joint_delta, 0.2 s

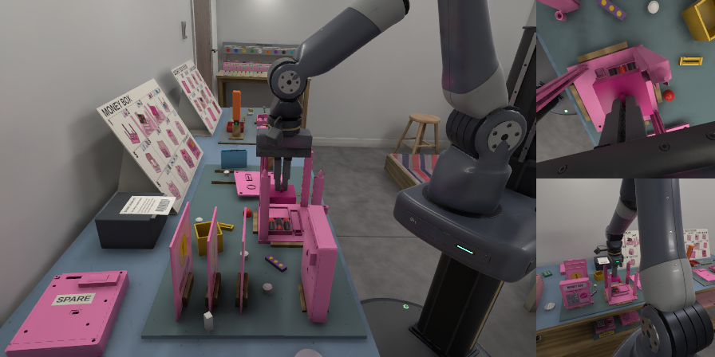R joints 29 33 95 0 52 -88, 428 -203 127, -1 0 -100, 86 -51 -1, 5. Torso joints 506. Base. Camera 797 305 443, -49 -75 -44, -84 53 4

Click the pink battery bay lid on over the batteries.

R501545515500437501495 B500500500
